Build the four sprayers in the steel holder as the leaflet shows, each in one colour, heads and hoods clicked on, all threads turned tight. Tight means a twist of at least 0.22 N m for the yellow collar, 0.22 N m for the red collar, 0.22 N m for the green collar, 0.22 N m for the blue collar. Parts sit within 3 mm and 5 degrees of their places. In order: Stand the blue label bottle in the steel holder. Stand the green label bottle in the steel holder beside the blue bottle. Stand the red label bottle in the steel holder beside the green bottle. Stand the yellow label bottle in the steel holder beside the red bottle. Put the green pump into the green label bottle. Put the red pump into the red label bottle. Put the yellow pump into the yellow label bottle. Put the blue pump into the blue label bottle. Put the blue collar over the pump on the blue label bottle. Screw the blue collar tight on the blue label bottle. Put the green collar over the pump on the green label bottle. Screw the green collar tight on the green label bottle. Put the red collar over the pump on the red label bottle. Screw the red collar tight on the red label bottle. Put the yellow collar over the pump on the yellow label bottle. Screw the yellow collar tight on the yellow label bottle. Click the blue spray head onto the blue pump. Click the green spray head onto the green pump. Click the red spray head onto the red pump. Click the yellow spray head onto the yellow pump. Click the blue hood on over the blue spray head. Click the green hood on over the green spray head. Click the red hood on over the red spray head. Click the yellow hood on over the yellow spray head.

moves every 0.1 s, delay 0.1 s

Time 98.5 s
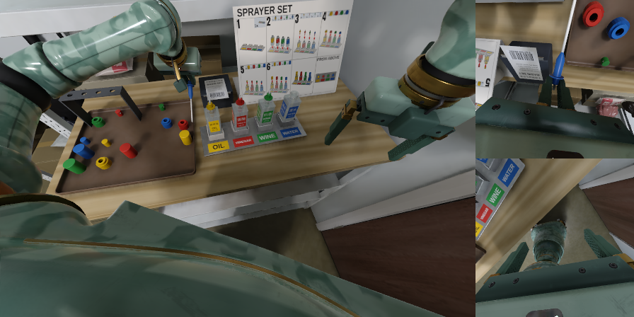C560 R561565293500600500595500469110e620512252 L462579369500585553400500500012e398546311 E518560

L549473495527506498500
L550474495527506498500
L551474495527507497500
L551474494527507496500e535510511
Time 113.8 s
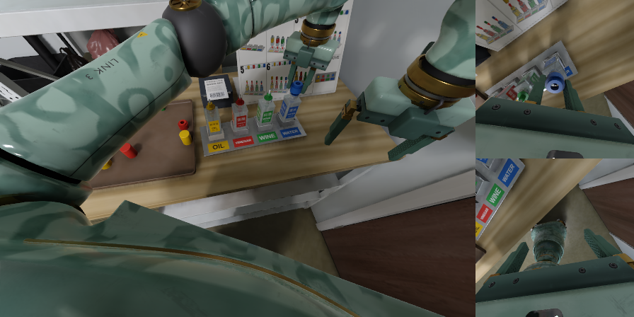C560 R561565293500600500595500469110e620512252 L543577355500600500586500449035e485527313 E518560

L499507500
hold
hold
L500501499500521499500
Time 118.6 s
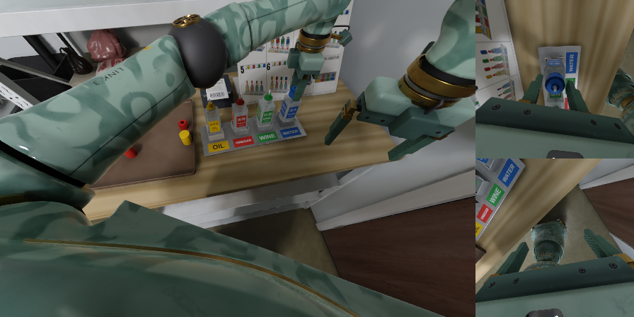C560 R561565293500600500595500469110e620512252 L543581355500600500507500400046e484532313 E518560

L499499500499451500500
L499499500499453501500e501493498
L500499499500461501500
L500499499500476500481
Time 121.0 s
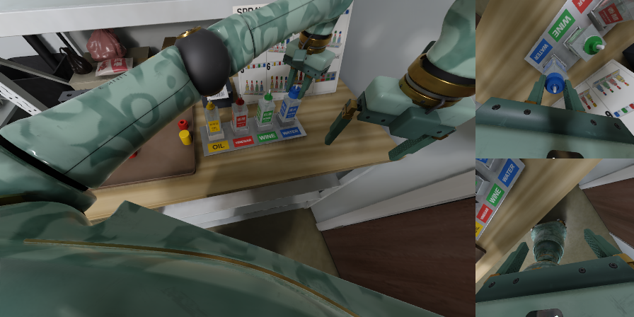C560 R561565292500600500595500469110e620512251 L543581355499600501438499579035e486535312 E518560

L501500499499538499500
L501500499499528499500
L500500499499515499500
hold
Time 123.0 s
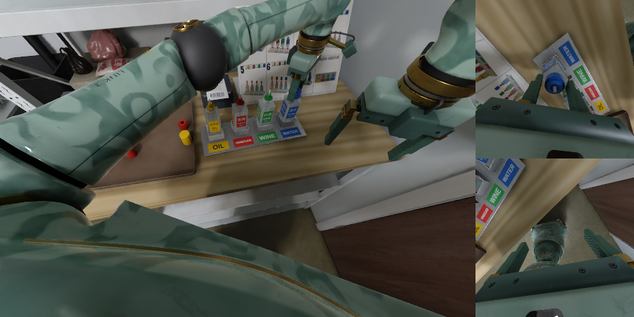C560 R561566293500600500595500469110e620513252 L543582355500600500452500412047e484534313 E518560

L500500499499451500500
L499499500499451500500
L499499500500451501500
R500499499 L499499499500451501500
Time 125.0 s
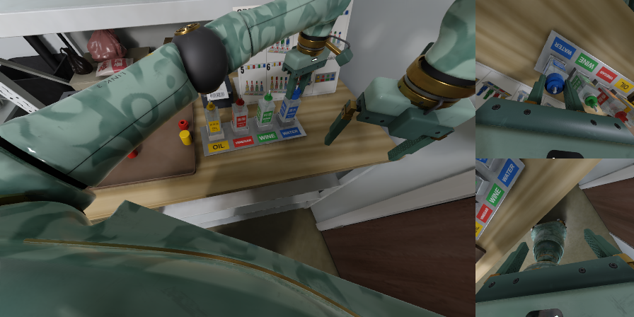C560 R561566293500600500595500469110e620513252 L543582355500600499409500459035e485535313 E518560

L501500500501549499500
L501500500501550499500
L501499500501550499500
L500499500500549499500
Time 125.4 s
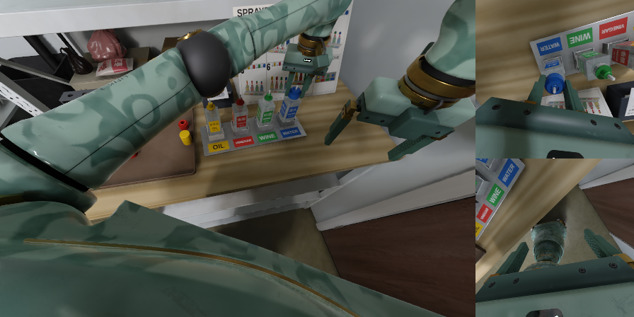C560 R561566293500600500595500469110e620513252 L543582355499600500406499533035e486536312 E518560

L500500499500549498500e498501503
L501500499500550498500
L500499499500548499500
L500499499500538499500
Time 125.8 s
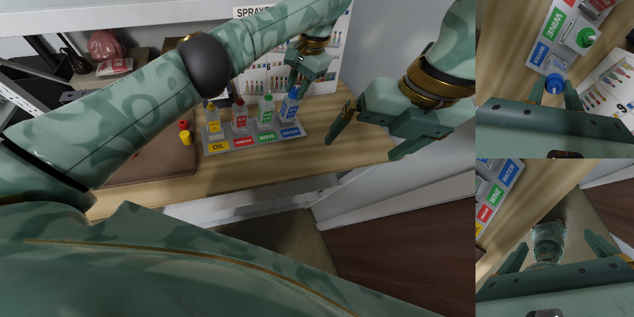C560 R561565293500600500595500469110e621512251 L543582355499600500455499589035e486536312 E518560

L500499499500527499500
L500499499499515499500
hold
hold
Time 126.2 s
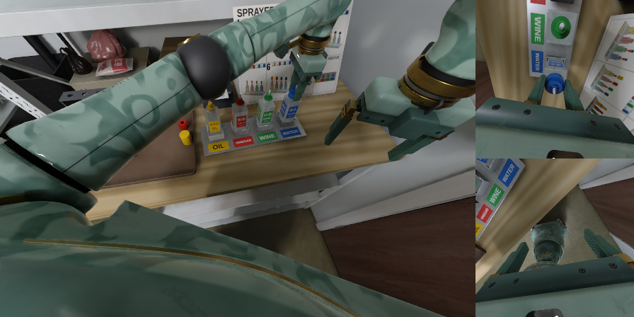C560 R561565293500600500595500469110e621512251 L543582355500600500488500599035e486537312 E518560

L500499499500500500500
hold
L500500499499496500511
L500500499499479500500
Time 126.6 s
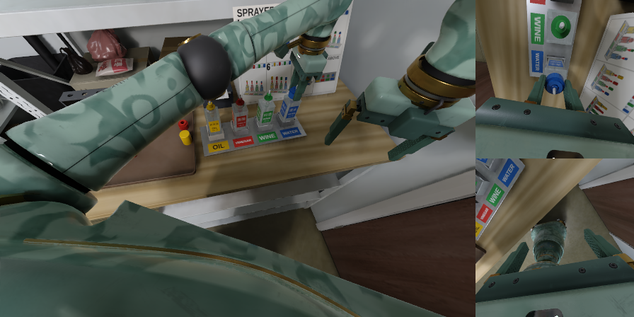C560 R561566293500600500595500469110e620513251 L543582355499600500487500599035e486537312 E518560

L500499499500460500500
L499499499500452500500
L499499499499451500500
L499500500499451501500e499494501
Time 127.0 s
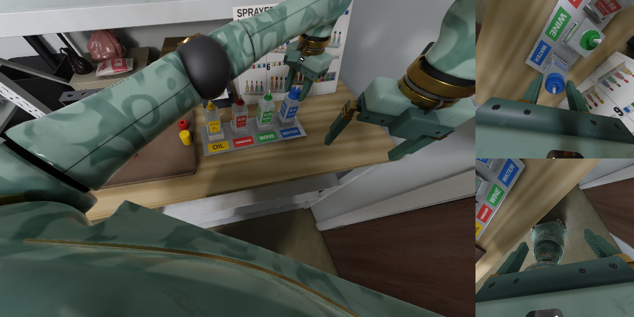C560 R561566293500600500595500469110e620513252 L543582355500600500433500575046e486537312 E518560

L500499500500451501500
L500499500500450501500
L500499499499451500500
L499499499499451500500
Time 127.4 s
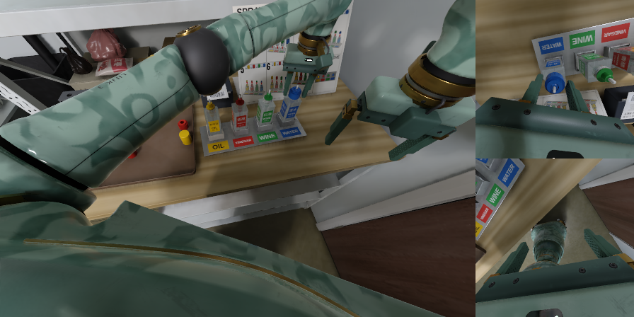C560 R561565292500600500595500469110e620512251 L543582355500600500400500508046e485535312 E518560

L499500499500451501500
L500500499500451501500
L500499499499450500500
L499499500499450500500
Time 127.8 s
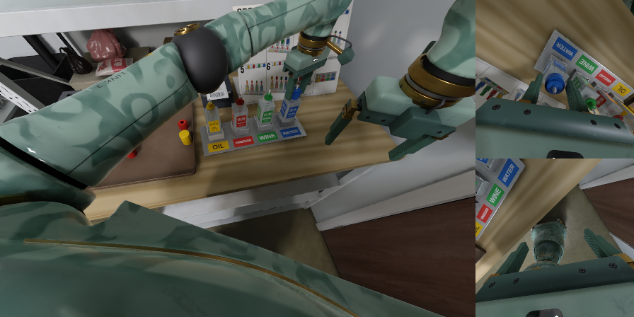C560 R561565292500600500595500469110e620512251 L543582355500600500423500437046e485535313 E518560

L499500500500451501500e500494500
L500500499500451501500
L500499499499451500500
L499499499499451500500
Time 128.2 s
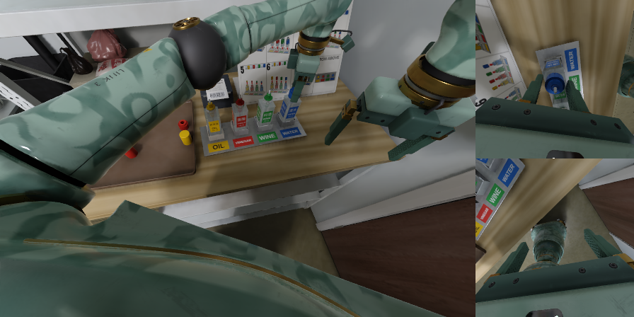C560 R561565293500600500595500469110e620512252 L543582355500600500488500401046e484533313 E518560

L499499500499451501500
L500499499499451501500
L500499499500452501500
L499500500500461500500
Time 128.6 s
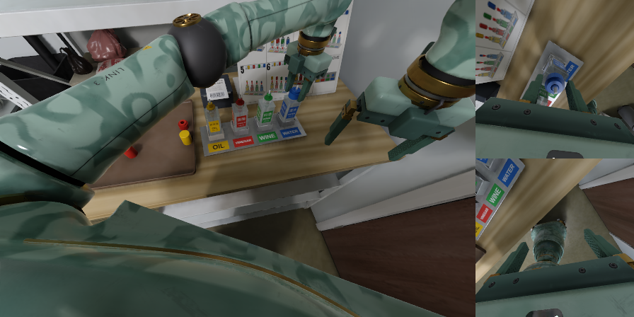C560 R561565293500600500595500469110e620512252 L543582355500600500560500420046e484532313 E518560

L500500500500476500481
L500499499500507500500
L500499499500536500500e499499500
L500500499500548499500
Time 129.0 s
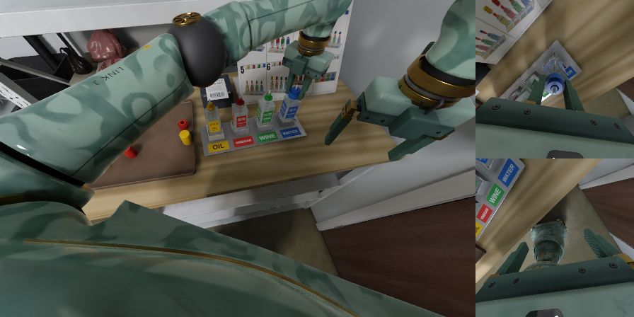C560 R561565293500600500595500469110e620512251 L543582355500600500569500428035e484532313 E518560

L500499499500550499500
L500499499500550499500
L500499499500549499490
L500499499500549499500
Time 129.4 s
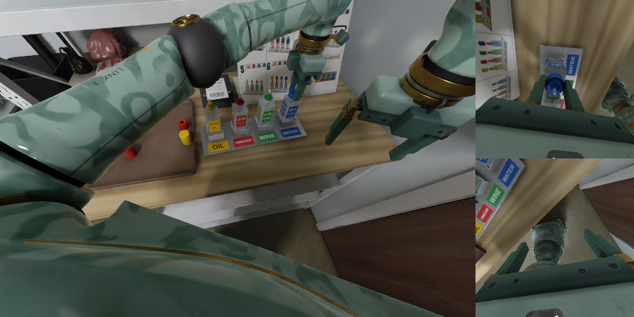C560 R561565292500600500595500469110e620512251 L543582355500600500500500400035e484532313 E518560

L500500499500549499500
L500500499500549499500
L500500499500549499500e500500499
L500499499500550499500
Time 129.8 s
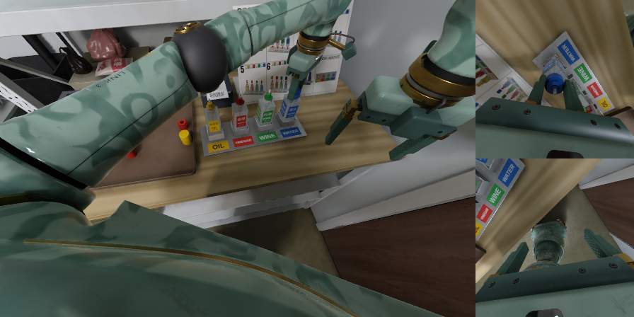C560 R561565292500600500595500469110e620512251 L543582355500600500431500427035e485534313 E518560

L500499499500550499500
L501500499500549499500
L501500499500549499500
L500499499500549499500
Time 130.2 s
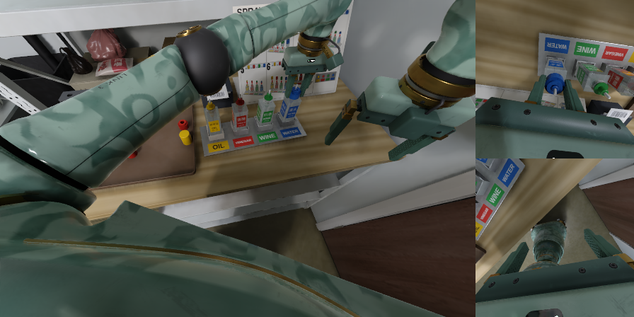C560 R561565292500600500595500469110e620512251 L543582355499600500400499495035e485535312 E518560

L500499499500550499500
L500499499500550499500
L500500499500549499500
L500500499499549499500e499499499
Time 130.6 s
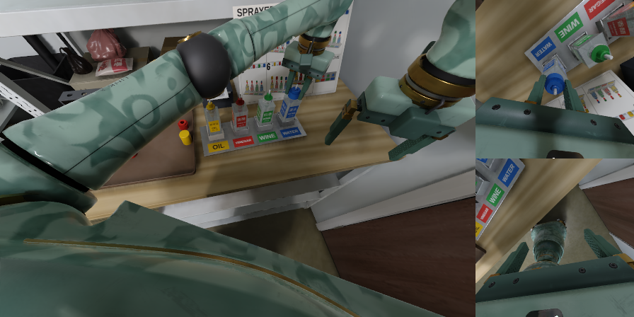C560 R561565292500600500595500469110e620512251 L543582355499600501425499566035e486536312 E518560

L500499499499547499500
L500499499499539499500
L500500498500528499500
L500499498499515499500
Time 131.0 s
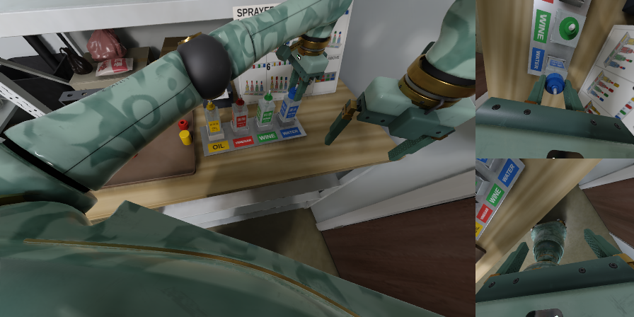C560 R561565293500600500595500469110e620512251 L543582355499600501480499598035e486537312 E518560

L500499499
hold
hold
L500499498499476500512
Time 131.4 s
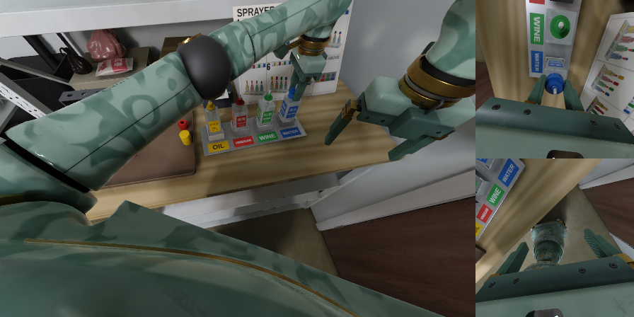C560 R561565293500600500595500469110e620512251 L543582355499600500488499599035e486537312 E518560

L500499498499453500500
L500499499499446500500
L499499500499446500500
L499500500499446501500
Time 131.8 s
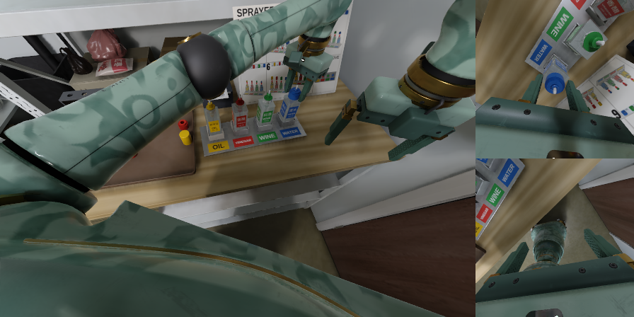C560 R561565293500600500595500469110e620512252 L543582355500600500429500571047e486537312 E518560

L499500500499446501500e498495501
L500499499500446501500
L499499499500446501500
L500499499500446500500
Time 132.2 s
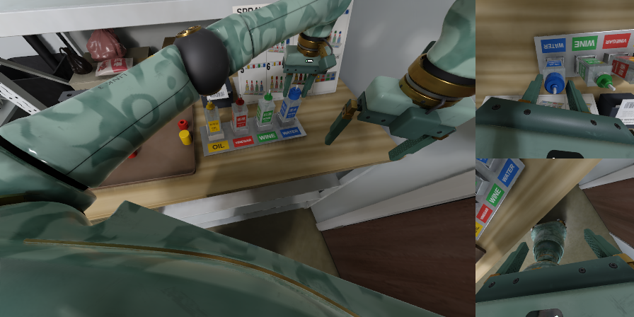C560 R561565292500600500595500469110e620512251 L543582355500600500400500495047e485535312 E518560

L500500499499446500500
L499499499499446501500
L499499500500447501500
L500500500500447501500
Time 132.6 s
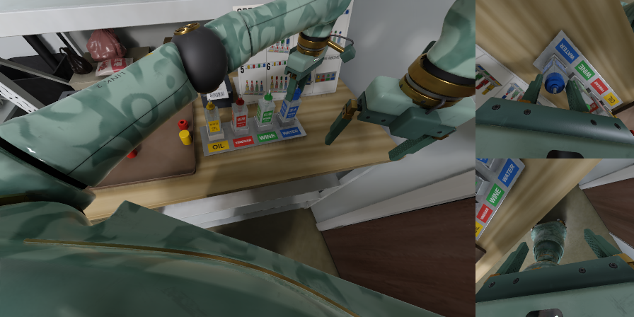C560 R561565292500600500595500469110e620512251 L543582355500600500437500423047e484535313 E518560

L500500499499446500500e499494500
L500499499499446500500
L499499500500446501500
L499500499499446501500
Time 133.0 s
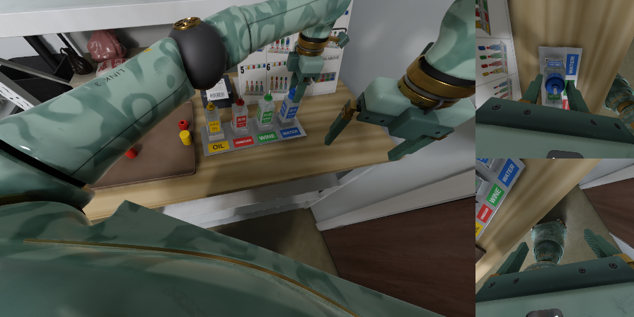C560 R561566293500600500595500469110e621513252 L543583355500600500515500401047e484533313 E518560

L500499499499446500500
L500499500500447500500
L499499500500446501500
L499499499499446501500e500493500
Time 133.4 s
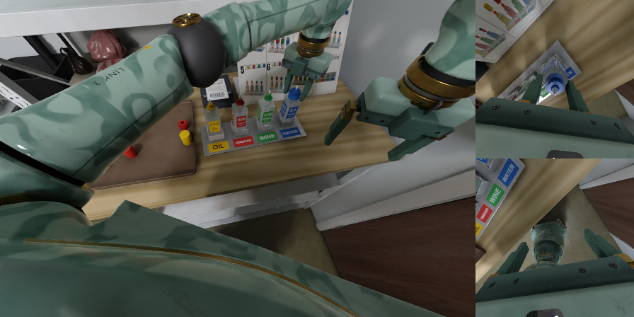C560 R561566293500600500595500469110e620513252 L543583355500600501583500444047e484532313 E518560

L500500499499448500500
L500500500500458500500
L500499499500474500480
L500499499500505500500
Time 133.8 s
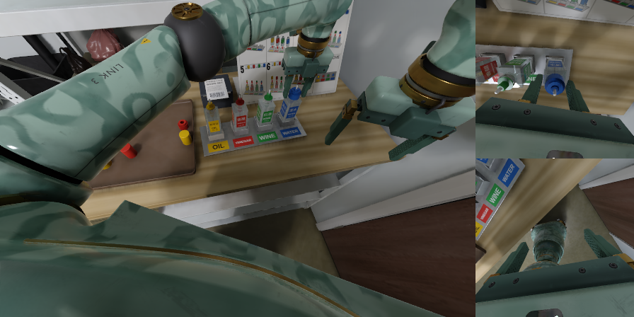C560 R561565292500600500595500469110e620512251 L543582355500600501599500511047e484529313 E518560

L499499499500535500500
L499500499500548500500
L500500500500549499500
L500499500501549499500
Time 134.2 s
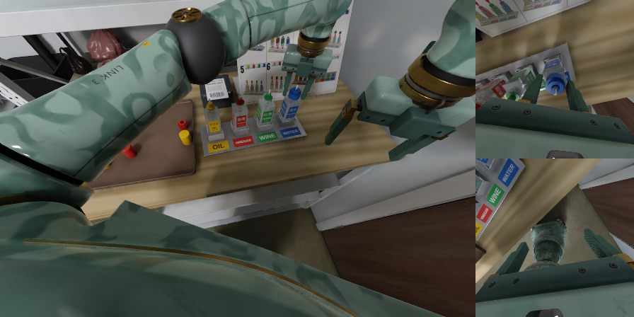C560 R561565292500600500595500469110e620512251 L543582355500600500592500461047e484531313 E518560

L500500499501549499500
L500500499501549500500e501501499
L500500499500549500500
L500500500500550499500
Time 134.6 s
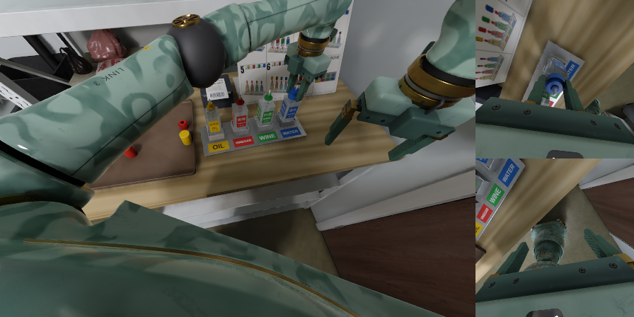C560 R561565293500600500595500469110e621513251 L543583355500600500540500408035e484532314 E518560

L500500500500550499500
L500500499500549499500
L500500499501549499500
L500500499500549499500
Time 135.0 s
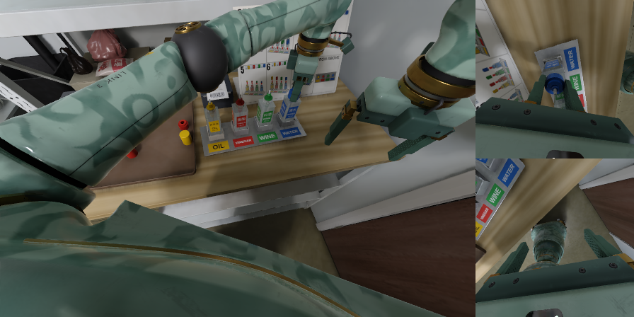C560 R561566293500600500595500469110e620513252 L543583355500600500465500406035e485534313 E518560

L500500500500549499500
L500500500500550499500e500500500
L500500500501550499500
L500500500501549499500
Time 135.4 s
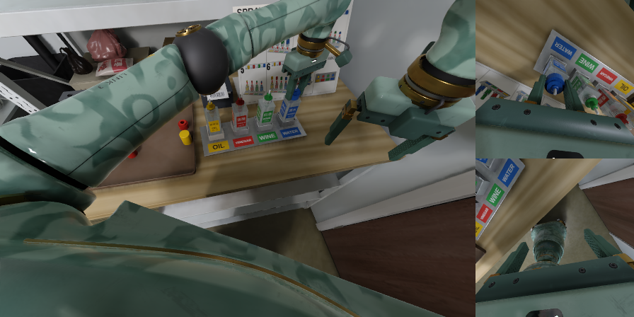C560 R561565293500600500595500469110e620512252 L543583355500600499410499457035e485535313 E518560

L501500500501549499500
L501500500500549499500
L501500500500548498500
L501500499500539498500
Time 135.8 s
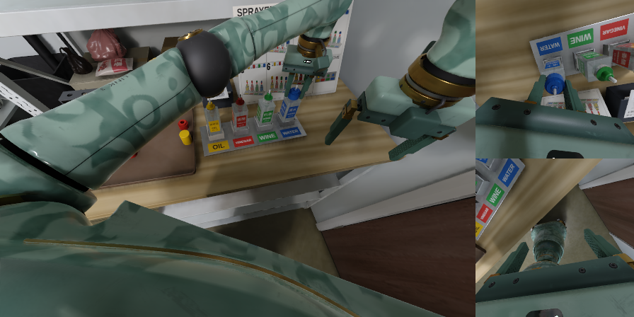C560 R561565292500600500595500469110e620512251 L543583355499600500405499531035e486536312 E518560

L500500499500528499500
L500499499500515499500
hold
hold
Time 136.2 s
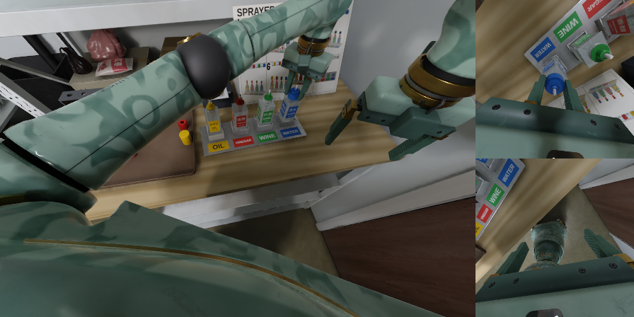C560 R561565292500600500595500469110e620512251 L543583355499600500421499561035e485537312 E518560

L501499499499515499500
L501500499500528499500
L500500499500526499500
L500500500500519499500e499498501
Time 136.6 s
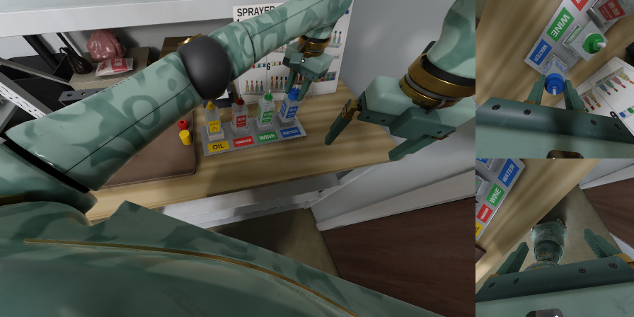C560 R561565292500600500595500469110e620512251 L543583355499600500439499579036e486537312 E518560

L500500500500511499500
hold
L500499499
hold
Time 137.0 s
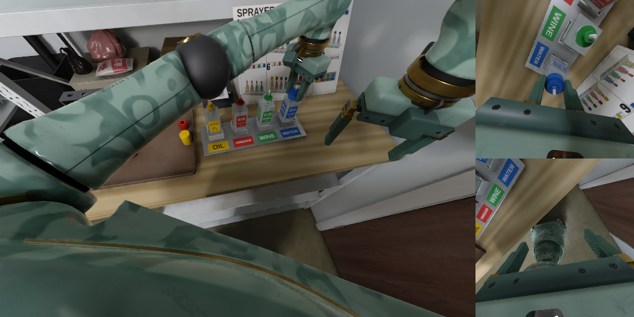C560 R561565293500600500595500469110e620512252 L543583355500600500449500586035e485537312 E518560

L500499499500501500516
hold
hold
hold
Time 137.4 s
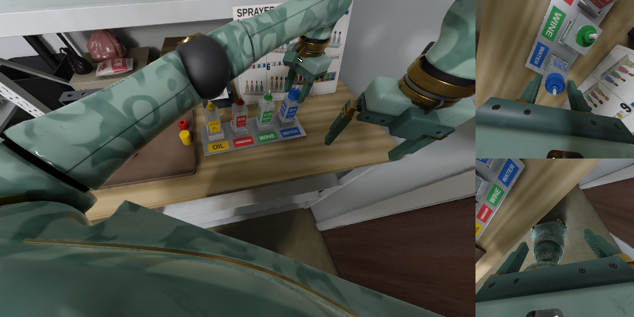C560 R561565293500600500595500469110e620512252 L543583355500600500450499586051e485537312 E518560

L499499500
L499493500
L500484500
L500469499
L498459499
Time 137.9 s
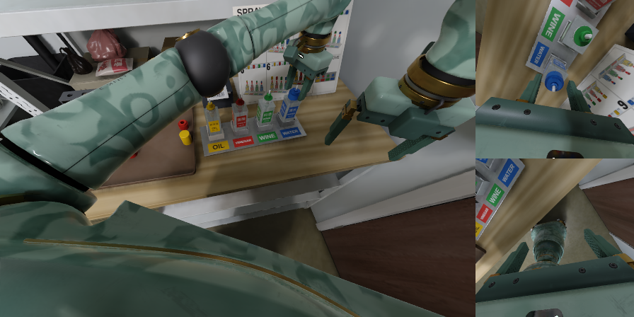C560 R561565293500600500595500469110e620512251 L543580355500600500450500587051e486535312 E518560

L486464499500498499500
L471476498501495498460
L457490499502493497460
L449500497502491496461e430513526
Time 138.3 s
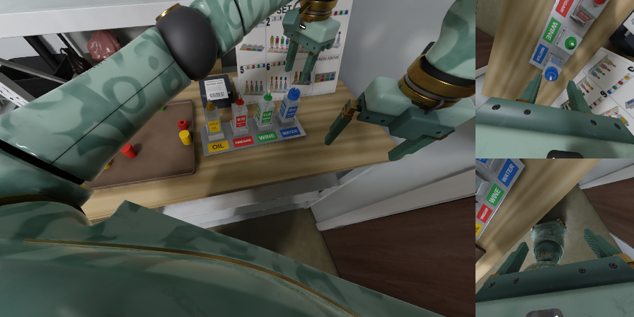C560 R561565293500600500595500469110e620513252 L537565355502600502447500585039e477531317 E518560

L444505495502489496500
L440507495502488496500
L438508496503487496500
L438509496503487496500
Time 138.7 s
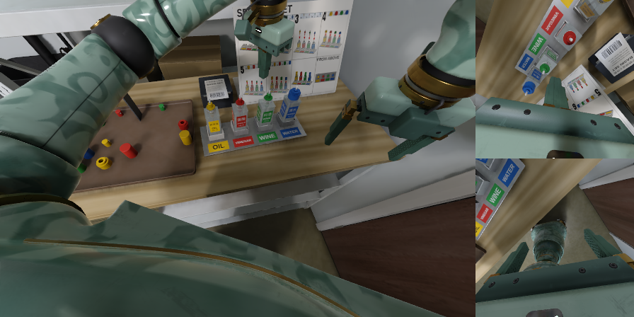C560 R561565293500600500595500469110e620513251 L513566353508599508434499575000e445537325 E518560

L438509496503488496500
L438509496504488496500
L439509496504487496500
L438510497504487497500
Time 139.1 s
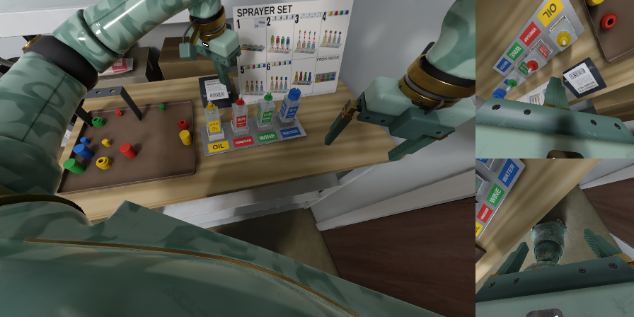C560 R561565293500600500595500469110e621513251 L486569352513598518421500561000e415542320 E518560

L438511497505488497500
L438511497505488497500
L438511497505487498500
L439511498506487498500
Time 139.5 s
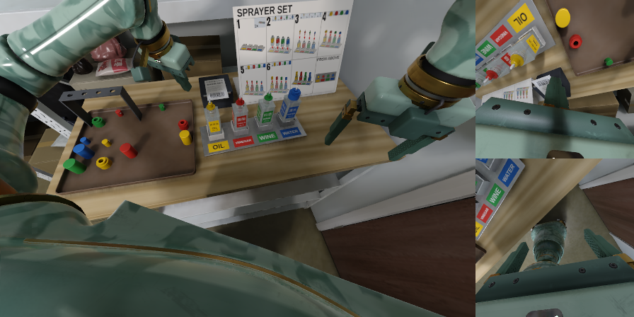C560 R561565293500600500595500469110e621513251 L459574351515595528411500545000e390545304 E518560

L439511498506488498500
L439510497506488498500
L439510498507488498500
L439511498507488499500
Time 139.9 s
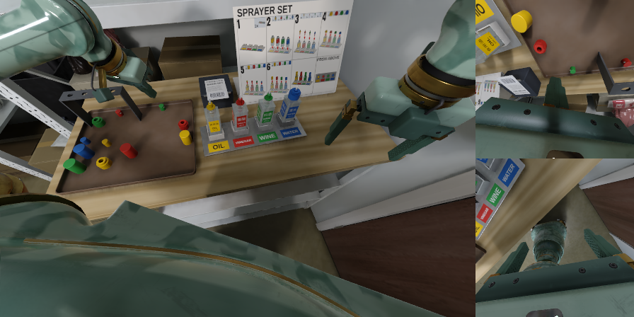C560 R561565293500600500595500469110e621513251 L432579349511591539404500527000e371535281 E518560

L439512498506487499500
L439512498507487499500e495474462
L439513498507487499500e498482469
L439514499507488500500e499488475
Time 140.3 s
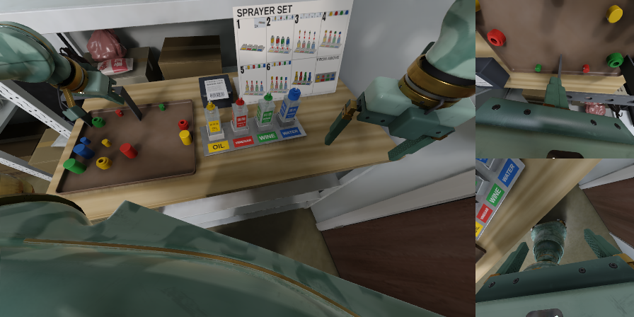C560 R561565293500600500595500469110e621512251 L404584348504586550400500509000e366520261 E518560

L441516499507488500500e500493482
L444517499506488500500e499499487
L456516499505491501500e499502494
L471514500504494501500
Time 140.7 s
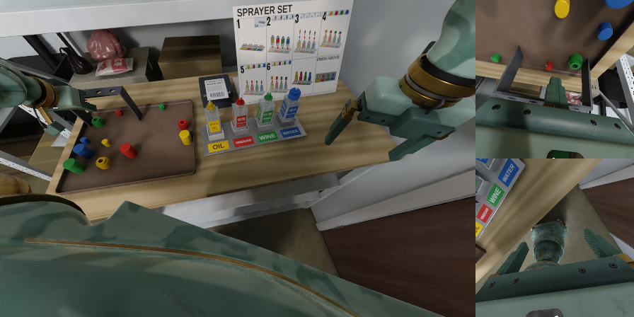C560 R561565293500600500595500469110e621512251 L378591348494581558400500490000e366516252 E518560

L484511500
L492508501501498500500
L497504501
L499501500
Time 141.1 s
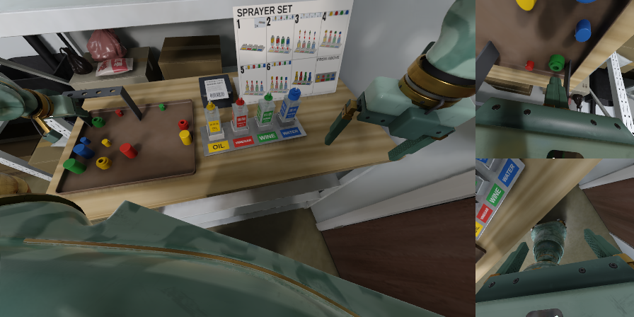C560 R561565293500600500595500469110e621512251 L369597348490579561401500484000e366518252 E518560

hold
hold
hold
L500503502
L500507505
